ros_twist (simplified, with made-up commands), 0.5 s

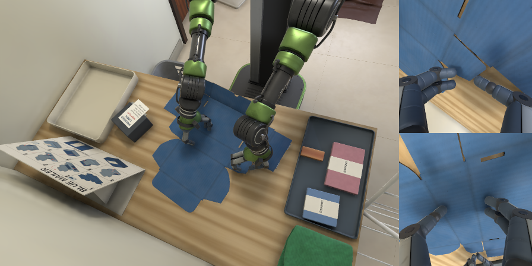R 596 -80 20, 3 17 -99, -95 31 2, 69, tips 0 -43 145, 12 43 145, -12 43 146. L 654 131 16, 35 -28 -89, -31 86 -39, 28, tips 0 22 130, 12 -23 130, -12 -23 130. Base. Camera 856 230 884, -28 -33 -90, -43 88 -19

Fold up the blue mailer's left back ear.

right_twist: {linear: {x: 0.000, y: -0.001, z: 0.000}, angular: {x: 0.00, y: 0.00, z: 0.00}}
right_gripper: {position: 0.078}
right_thumb: {thumb_x: 0.000, thumb_y: 0.000, thumb_z: 0.000}
right_index: {index_x: 0.000, index_y: 0.000, index_z: 0.000}
right_middle: {middle_x: 0.000, middle_y: 0.000, middle_z: 0.000}
left_twist: {linear: {x: -0.004, y: -0.020, z: -0.006}, angular: {x: 0.00, y: 0.00, z: 0.00}}
left_gripper: {position: 0.030}
left_thumb: {thumb_x: 0.000, thumb_y: 0.007, thumb_z: 0.001}
left_index: {index_x: 0.000, index_y: 0.000, index_z: 0.000}
left_middle: {middle_x: 0.000, middle_y: 0.000, middle_z: 0.000}
cmd_vel: {linear: {x: 0.000, y: 0.000}, angular: {z: 0.000}}
